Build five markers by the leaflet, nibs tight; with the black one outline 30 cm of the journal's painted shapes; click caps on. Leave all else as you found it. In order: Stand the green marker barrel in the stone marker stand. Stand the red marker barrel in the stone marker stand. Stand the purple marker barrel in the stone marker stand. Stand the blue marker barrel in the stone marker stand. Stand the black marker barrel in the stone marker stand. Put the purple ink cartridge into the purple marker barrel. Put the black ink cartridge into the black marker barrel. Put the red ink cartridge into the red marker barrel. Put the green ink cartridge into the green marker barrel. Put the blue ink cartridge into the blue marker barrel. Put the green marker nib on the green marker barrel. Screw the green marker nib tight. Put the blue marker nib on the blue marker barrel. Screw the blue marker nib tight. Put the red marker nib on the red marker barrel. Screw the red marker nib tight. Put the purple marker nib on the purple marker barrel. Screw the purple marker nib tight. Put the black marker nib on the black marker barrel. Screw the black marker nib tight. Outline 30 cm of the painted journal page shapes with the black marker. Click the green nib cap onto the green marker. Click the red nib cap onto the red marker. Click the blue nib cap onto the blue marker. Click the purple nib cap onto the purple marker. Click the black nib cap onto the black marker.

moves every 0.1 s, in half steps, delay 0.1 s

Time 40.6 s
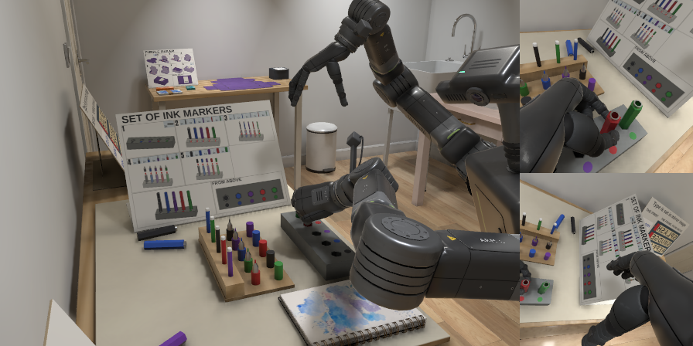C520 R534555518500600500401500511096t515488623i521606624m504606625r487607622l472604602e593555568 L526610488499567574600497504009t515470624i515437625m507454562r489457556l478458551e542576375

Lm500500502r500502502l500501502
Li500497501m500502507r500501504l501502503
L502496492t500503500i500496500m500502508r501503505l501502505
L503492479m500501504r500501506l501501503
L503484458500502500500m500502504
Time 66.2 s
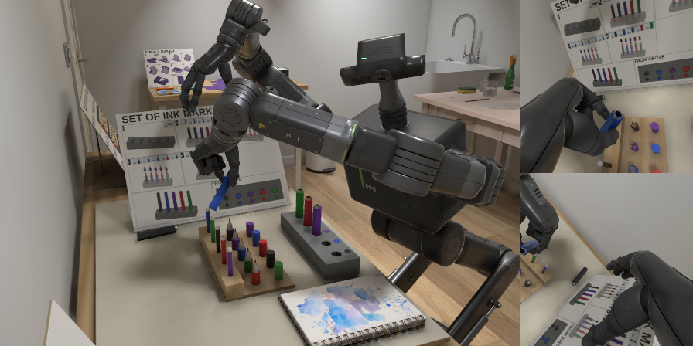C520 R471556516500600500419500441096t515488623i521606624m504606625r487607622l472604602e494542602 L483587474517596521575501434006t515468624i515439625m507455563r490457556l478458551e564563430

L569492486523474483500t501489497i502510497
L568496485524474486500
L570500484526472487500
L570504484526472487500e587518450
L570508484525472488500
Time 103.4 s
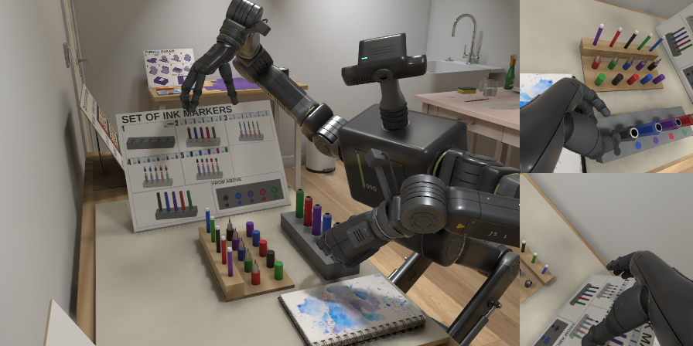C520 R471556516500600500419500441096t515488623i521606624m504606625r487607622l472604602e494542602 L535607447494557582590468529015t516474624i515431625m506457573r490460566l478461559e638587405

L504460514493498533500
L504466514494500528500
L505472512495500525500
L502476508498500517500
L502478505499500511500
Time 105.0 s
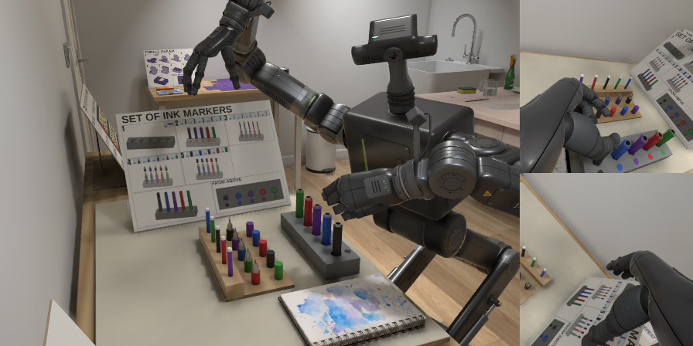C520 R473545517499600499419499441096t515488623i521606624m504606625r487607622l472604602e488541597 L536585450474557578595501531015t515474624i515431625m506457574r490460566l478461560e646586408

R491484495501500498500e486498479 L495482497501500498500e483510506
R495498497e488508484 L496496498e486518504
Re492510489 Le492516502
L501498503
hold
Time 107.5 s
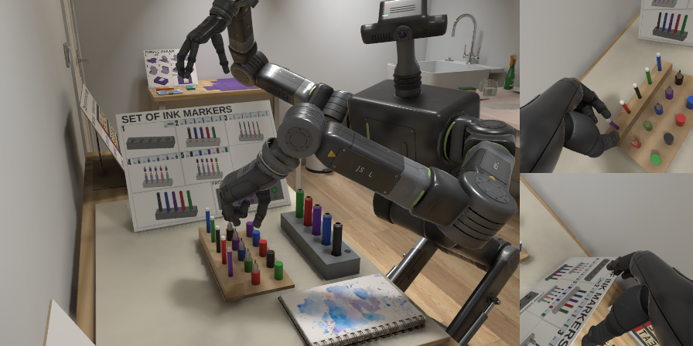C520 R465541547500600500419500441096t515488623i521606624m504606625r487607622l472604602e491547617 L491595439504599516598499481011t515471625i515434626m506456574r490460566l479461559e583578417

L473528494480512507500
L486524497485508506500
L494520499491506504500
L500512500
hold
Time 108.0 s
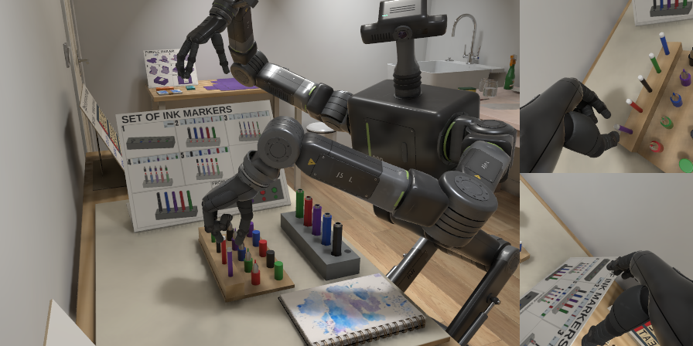C520 R465541547500600500419500441096t515488623i521606624m504606625r487607622l472604602e491547617 L484602437501600500596500472011t515471625i515434626m506456574r490460566l479461559e579580420

hold
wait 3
L505498498
hold
hold
hold
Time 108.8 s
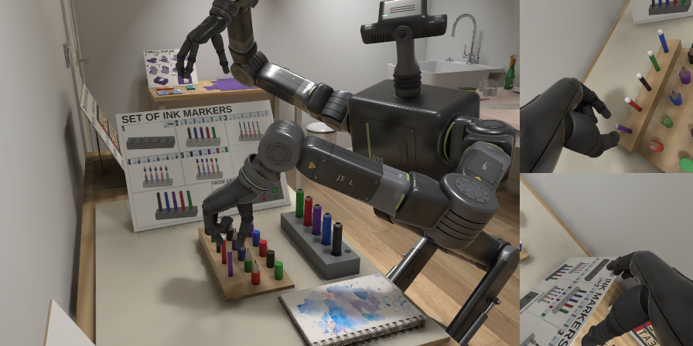C520 R465541547500600500419500441096t515488623i521606624m504606625r487607622l472604602e491547617 L485603437500600500596500471011t515471625i515434626m506456574r490460566l479461559e580580419

L500508500
L500518500t500496500i500503500
L500522500t500494500i500506500
L502518501t500494500
L502510501t500494500i501506500
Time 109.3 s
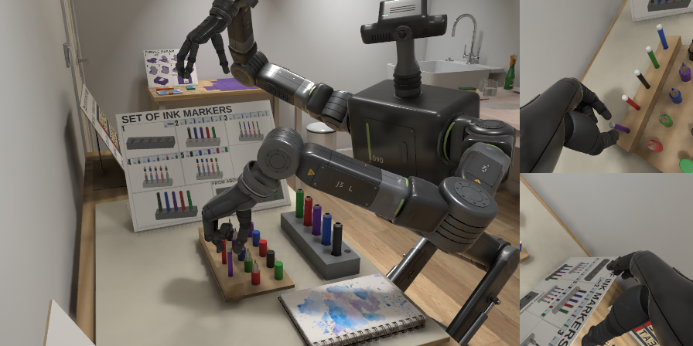C520 R465541547500600500419500441096t515488623i521606624m504606625r487607622l472604602e491547617 L484606437500600500596500471005t515468625i515438626m506456574r490460566l479461559e580582419

L503502499t500495500i501506500
Lt500495500i501506500
Lt500498500i500504500
Lt501495498i501505498m500500499
Lt501490496i501509496m500500497r500500497l500500498
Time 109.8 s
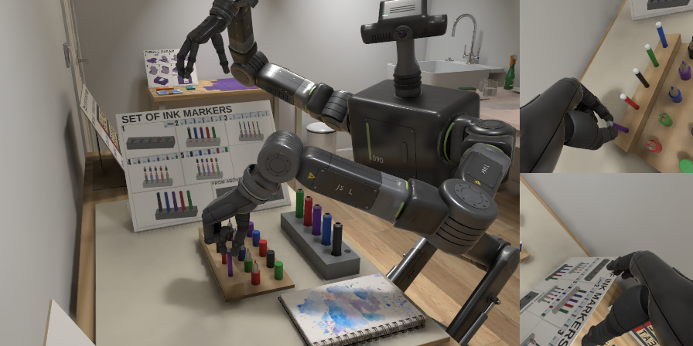C520 R465541547500600500419500441096t515488623i521606624m504606625r487607622l472604602e491547617 L484607437500600500596500471000t515464625i516443627m506456574r490460566l479461559e580583419

Lt501487495i502512495l501500497
L503490499i502511496m500500497r500500497
L504478502t501488496i502512496m500500497r500500497l501499497
L505458503m500500497r500500497
L510442508m500500497l500500498
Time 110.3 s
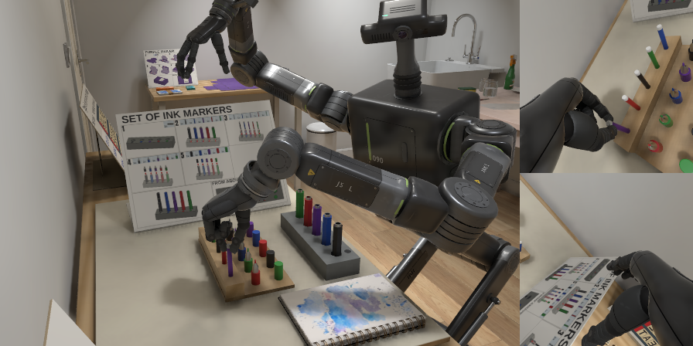C520 R465541547500600500419500441096t515488623i521606624m504606625r487607622l472604602e491547617 L484605437500600500596500471000t515462624i516443626m506456570r490460562l479460556e580582419

L526434519m500500497r500500497l500500498
L549436540e521470486
L569442556m500500497r500499497l500499498
L578448566
L581456569
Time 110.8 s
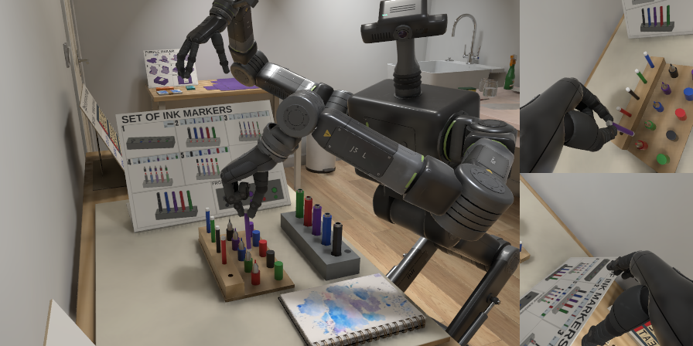C520 R465541547500600500419500441096t515488623i521606624m504606625r487607622l472604602e491547617 L494590446500600500596500471000t515462624i516444626m506456566r490459558l479460553e583575417

L580460571m500499497r499499499l500499499
L581464572
L583466573e521476491
L584470571r500499499l500500499
L582474570
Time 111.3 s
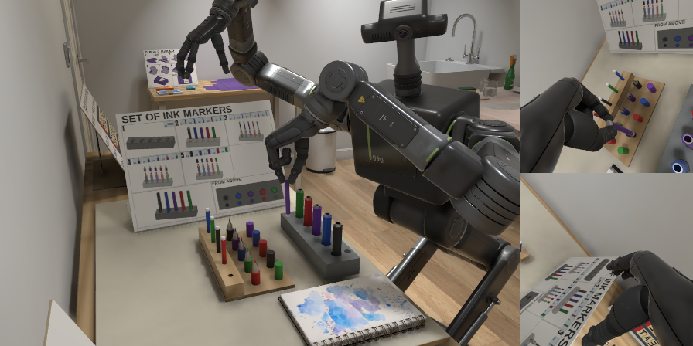C520 R465541547500600500419500441096t515488623i521606624m504606625r487607622l472604602e491547617 L514581464499600500596500471000t515462624i516444626m506455563r490458557l478458552e590571414

L575484564
L562496553
L544506536
R503498499 L525514521
L511516508
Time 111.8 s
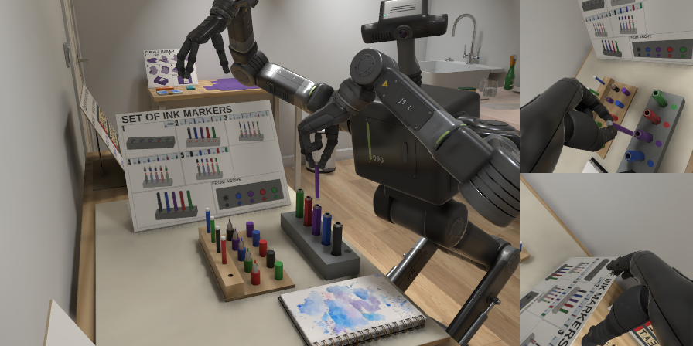C520 R465541547500600500419500441096t515488623i521606624m504606625r487607622l472604602e491547617 L529580477500600500596500471000t515462624i516444626m506455563r490458556l478459551e592568413

hold
hold
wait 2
L503500499502500505500
L504502497502500508500
L505504496
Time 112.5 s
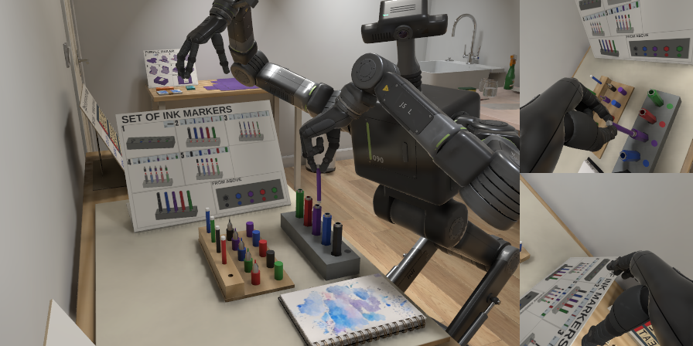C520 R465541547500600500419500441096t515488623i521606624m504606625r487607622l472604602e491547617 L530582478499600500596501471000t515462624i516444626m506455563r490458556l478459551e593569413

L504506497501500503500
L503508499
L502508501
L503508499
L503508499
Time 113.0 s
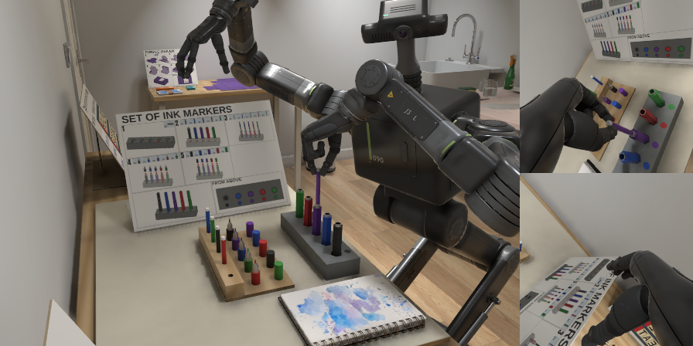C520 R465541547500600500419500441096t515488623i521606624m504606625r487607622l472604602e491547617 L530584478496600501596504471000t515462624i516444626m506455563r490458556l478459551e595571412

hold
hold
hold
L502508501501500503500
L504518502
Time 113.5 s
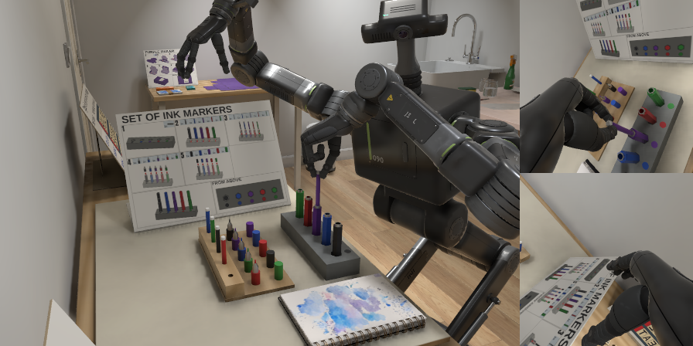C520 R465541547500600500419500441096t515488623i521606624m504606625r487607622l472604602e491547617 L530585478496600501596504471000t515462624i516444626m506455563r490458556l478459551e595572412

L504532500
L503540499
L501544498
L502544501
L502538501
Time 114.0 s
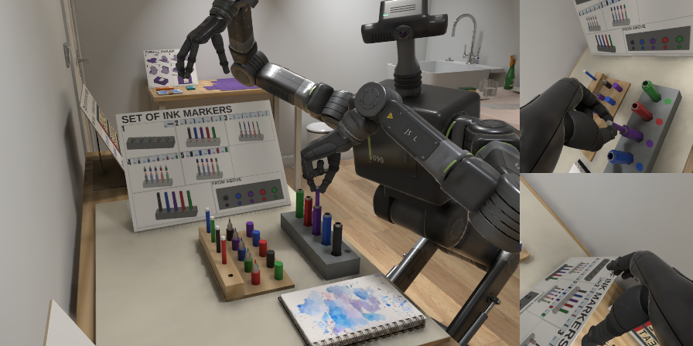C520 R465541547500600500419500441096t515488623i521606624m504606625r487607622l472604602e491547617 L529594478495600501596505471000t515462624i516444626m506455563r490458556l478459551e597578411

L504530500
L503520499e508508498
L503512499e508502498
hold
hold
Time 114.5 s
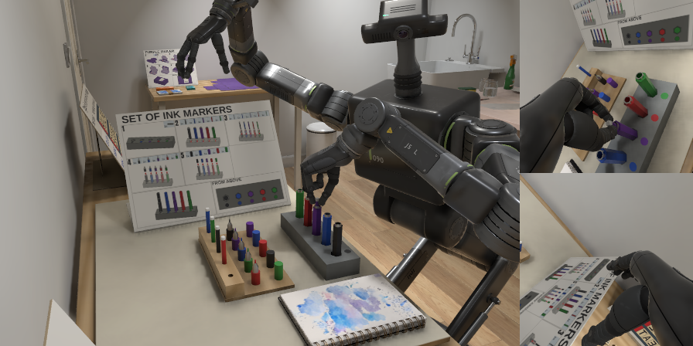C520 R465541547500600500419500441096t515488623i521606624m504606625r487607622l472604602e491547617 L530601478495600501596505471000t515462624i516444626m506455563r490458556l478459551e599581410

hold
Lt501491498i501509497
Lt500497499i500503499
Lt500501500i500499500
Lt500501500i500499500
Lt500502500i500498500
Lt500502500i500498500
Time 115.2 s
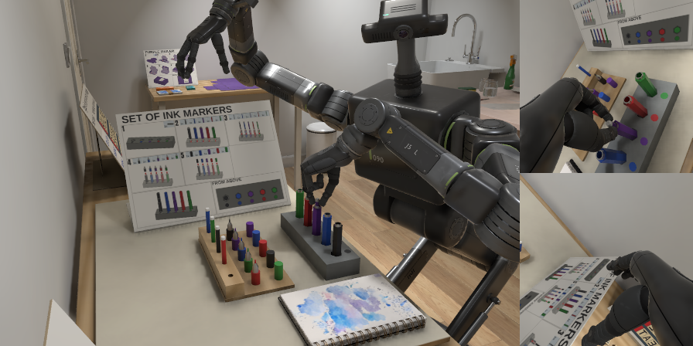C520 R465541547500600500419500441096t515488623i521606624m504606625r487607622l472604602e491547617 L530601478495600501596505471001t515464625i516442626m506455563r490458556l478459551e599581410

Lt500506500i499494500m500500502r500501501l500501501
Lt500506500i499494500m500499504r500503503
Lm500500505r500502506l501502505
Lm500502507l501501504
Lt501500500i500501500m500501505l501502504
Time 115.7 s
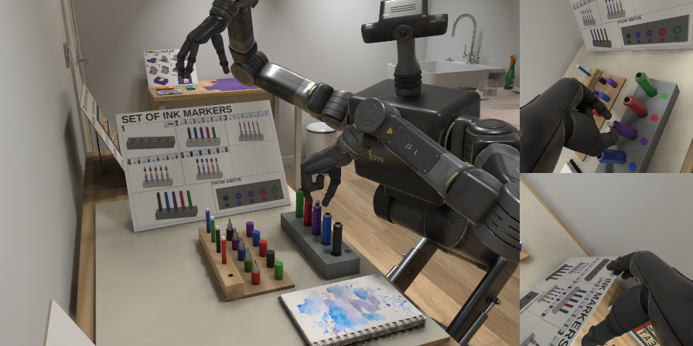C520 R465541547500600500419500441096t515488623i521606624m504606625r487607622l472604602e491547617 L530601478495600501596505471010t514470625i515436626m507454566r490460559l478460553e599581410

L503488499t501501500i500499500r500500502l500500504
L500474500m500500502r500500502
L485464494m500500502r500500502
L466462488t500501500r500500502l501500502
L437470477499500497500m500500502r500500502
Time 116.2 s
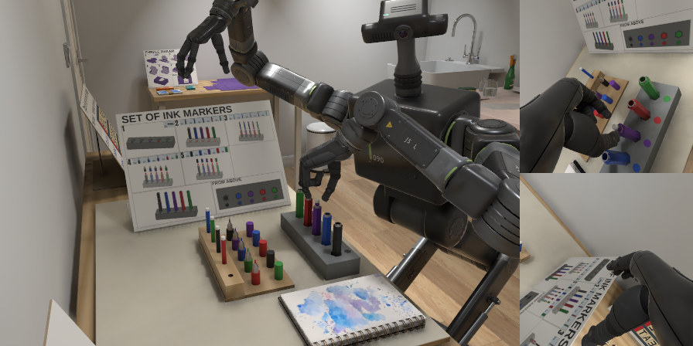C520 R465541547500600500419500441096t515488623i521606624m504606625r487607622l472604602e491547617 L528597478495600502596505471011t515471625i515434626m507456572r490460564l478461559e598579411

L413482471
L400494466499500497500r500500501
L398500465
L397506464498500499500
L398510462
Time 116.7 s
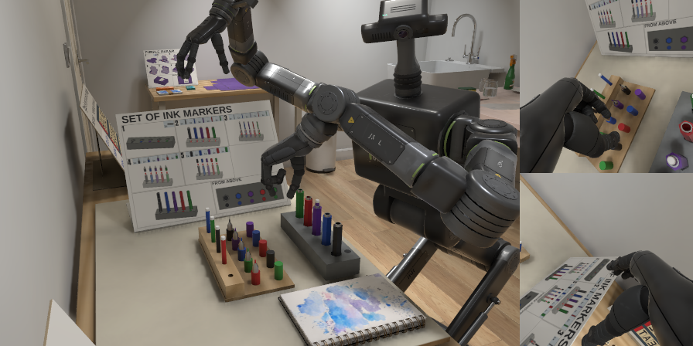C520 R464541547500600500419500441096t515488623i521606624m504606625r487607622l472604602e491547617 L507593470498600501596502471012t515472625i515434626m507456574r490460566l479461560e586577416

L401514464498500499500e447496535
L405518466e449494536
L418524471
L434528475497500501500
L459526484
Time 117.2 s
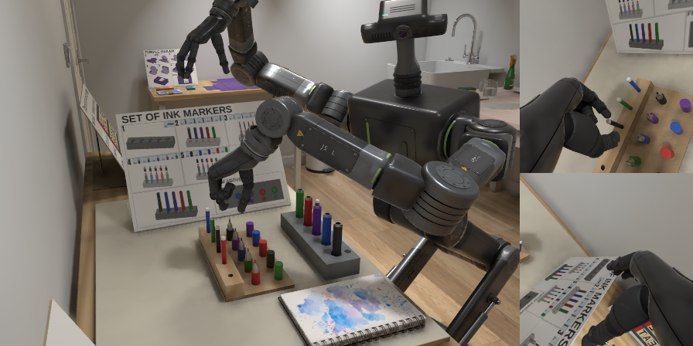C520 R465541547500600500419500441096t515488623i521606624m504606625r487607622l472604602e491547617 L482598462500600501596500471012t515472625i515434626m507456574r490460566l479461560e572577424

L482524492
L495516497
L501506498
hold
hold
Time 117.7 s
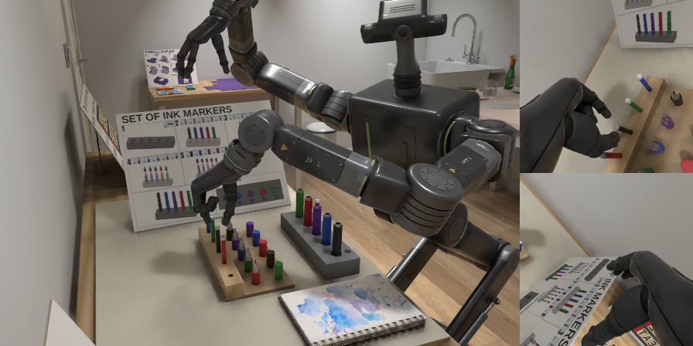C520 R465541547500600500419500441096t515488623i521606624m504606625r487607622l472604602e491547617 L476603459500600500596500471012t515472625i515434626m507456574r490460566l479461560e569579427

hold
L504508497501498498500
L504518497t500497500i500505500
L503522499t500494500i501507500
L503518499i501507500
Lt500495500i501507500
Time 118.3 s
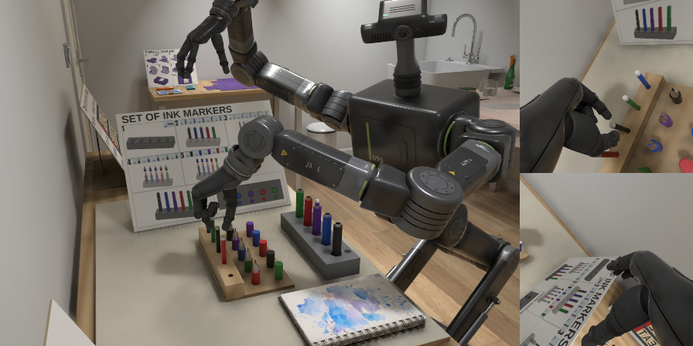C520 R465541547500600500419500441096t515488623i521606624m504606625r487607622l472604602e491547617 L476606459501600500596499472008t515470625i515438626m507456574r490460566l479461560e569581427

L503502499t500495500i501507500
Lt500495500i501507500
Lt500499500i500505499
Lt500495498i501508497r500500499l500500499
Lt501489496i501510496m500500497r500500497l500500497
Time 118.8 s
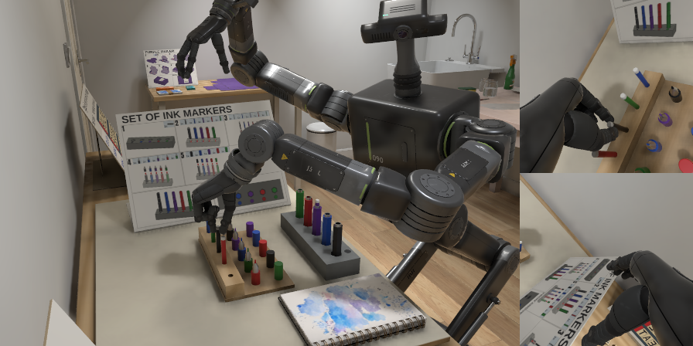C520 R465541547500600500419500441096t515488623i521606624m504606625r487607622l472604602e491547617 L476607459501600500596499472000t515465625i516445627m507456574r490460566l479461560e570581427

Lt502484495i502509496
Li502508496m500500497r500500497l501500497
L504496500t501486495m500500497r500500497l501499497
L504484500i501508496m500500497
L504468500t502486495i501508496m500500497r500500497l500500498
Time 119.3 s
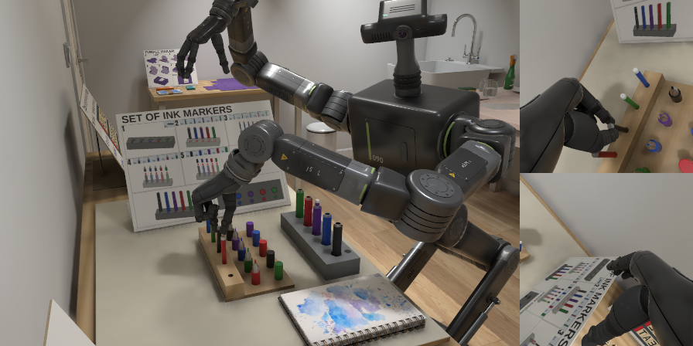C520 R465541547500600500419500441096t515488623i521606624m504606625r487607622l472604602e491547617 L476607459501600500596499472000t515466625i517448626m507456570r490460562l479461556e570581427

L509448500t502486496m500500497r500499497l500500498
L522436498
L549434495i501507497m500500497r500499498l500499498
L576438494e548476462
L598448492500502500500i501507497m500500497r500499498l500499498e562482454
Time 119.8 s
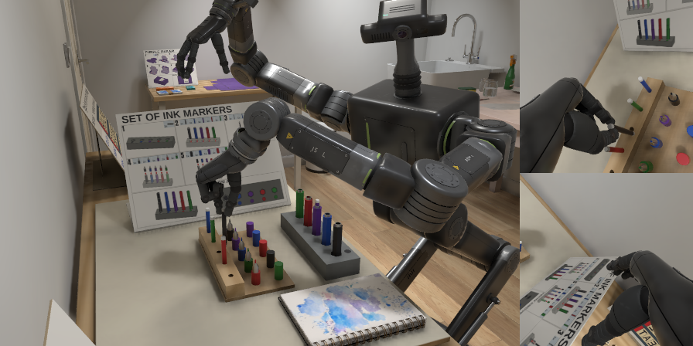C520 R464541547500600500419500441096t515488623i521606624m504606625r487607622l472604602e491547617 L481595459500600500596500472000t515467625i517449626m507456566r490459558l479460553e571576425

L605452492e568486455
L607458492
L609460493t503485496i501506497m500499499r499498499l500499499
L610464494
L611468493
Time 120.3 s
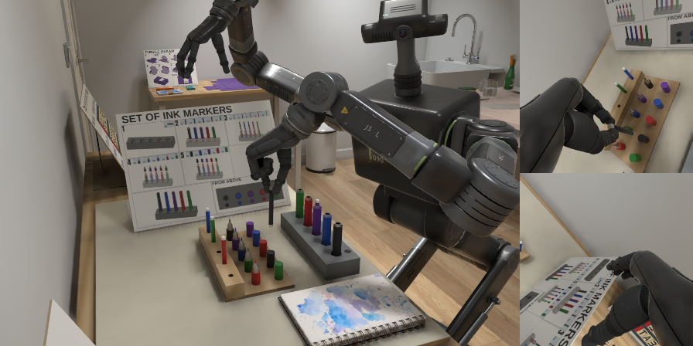C520 R465541547500600500419500441096t515488623i521606624m504606625r487607622l472604602e491547617 L506584457500600500596500471000t515467625i517449626m507456563r490458556l478459551e588573414

L610474492
L605478492
L590490494
L573502497
L545512497
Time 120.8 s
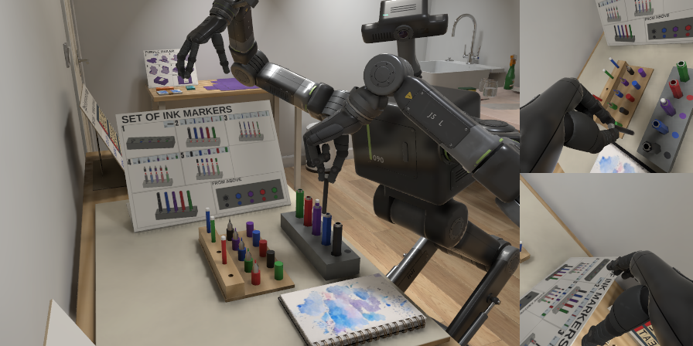C520 R465541547500600500419500441096t515488623i521606624m504606625r487607622l472604602e491547617 L532578456500600500596500471000t516467625i517448626m507455562r490457556l478458551e607572408

L523518499
L509514500502500501500
hold
L502498501500500500500
hold
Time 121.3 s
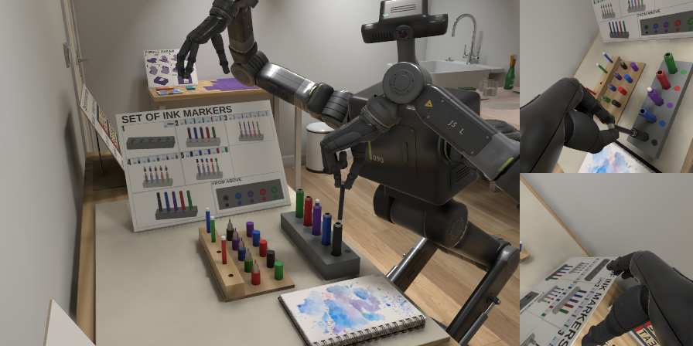C520 R465541547500600500419500441096t515488623i521606624m504606625r487607622l472604602e491547617 L538582455499600501596501471000t516467625i517448626m507455562r490457556l478458551e614574407

hold
hold
hold
L501498498
hold
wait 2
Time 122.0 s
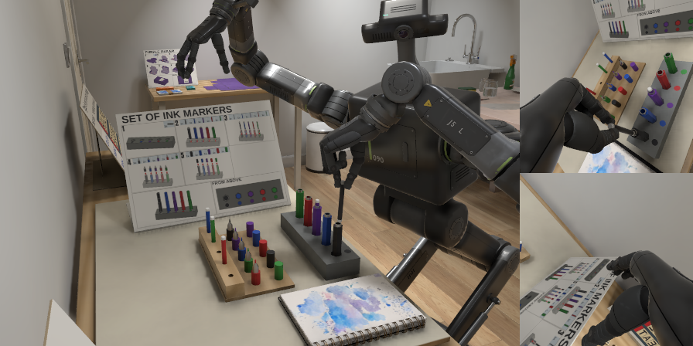C520 R465541547500600500419500441096t515488623i521606624m504606625r487607622l472604602e491547617 L537582455500600500596500471000t516467625i517448626m507455562r490457556l478458551e613574407

L499500502t503485495i500506497
L495500504498500499500
L495502504e496494500
L499504502
L502508501
L502508501
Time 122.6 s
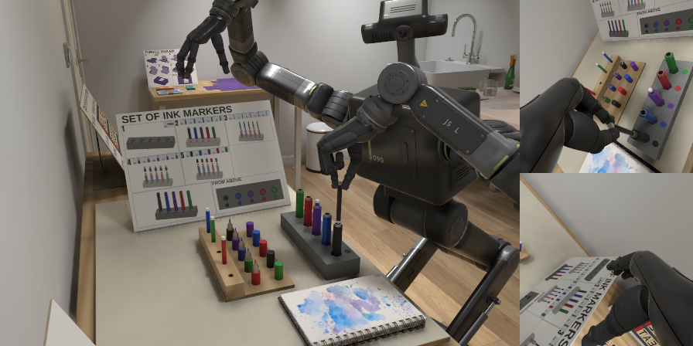C520 R465541547500600500419500441096t515488623i521606624m504606625r487607622l472604602e491547617 L536583456501600499596499471000t517467625i517448626m507455562r490457556l478458551e613574407

L503508499
L503508499
L503506499
hold
hold
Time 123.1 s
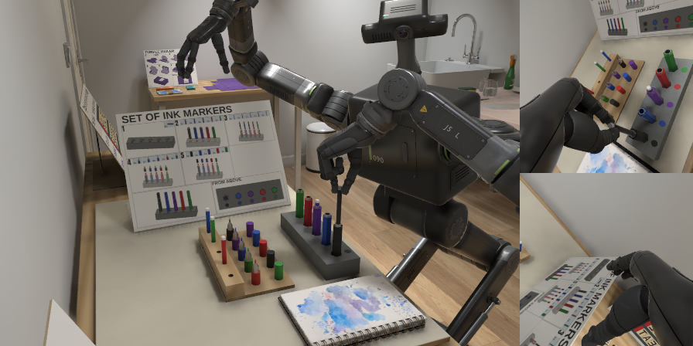C520 R465541547500600500419500441096t515488623i521606624m504606625r487607622l472604602e491547617 L536585456500600500596499471000t517467625i516448626m507455562r490457556l478458551e613575407

L502498501
hold
L502500501
L502508501t500485495i501506497
L503518499
L503530499
L502538501
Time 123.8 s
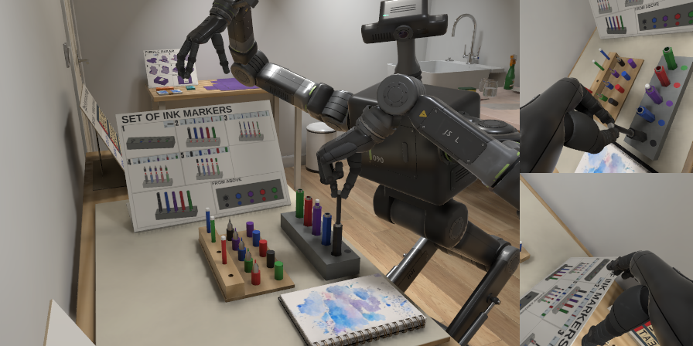C520 R465541547500600500419500441096t515488623i521606624m504606625r487607622l472604602e491547617 L536588456501600500596499471000t516466625i516448626m507455562r490457556l478458551e614576407

L502544501
L502544501
L503538499
L504530502
L502520501
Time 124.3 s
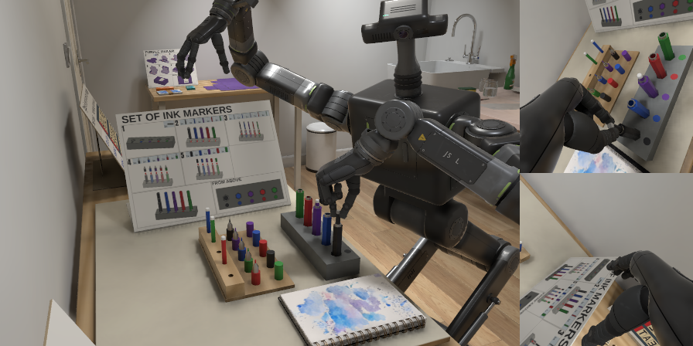C520 R465541547500600500419500441096t515488623i521606624m504606625r487607622l472604602e491547617 L536598456500600500596499471000t516466625i516448626m507455562r490457556l478458551e617581407

L502512501
L503504499
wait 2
L502498501
hold
Lt501492498i501503499
